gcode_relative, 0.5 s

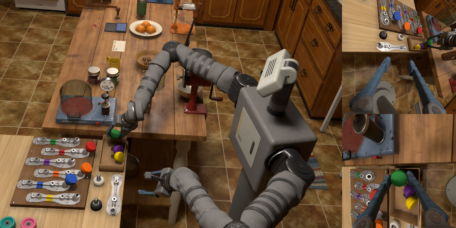R 559 -386 26, 31 -40 -86, -94 3 -35, 46. L 484 10 122, 40 -58 -70, -45 -80 40, 53. Camera 712 994 1346, -22 -73 -65, -97 21 9

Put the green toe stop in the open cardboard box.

T1 G91 G1 X-0.2 Y-0.1 Z-24.3 A0.0 B0.0 C0.0 S37.4
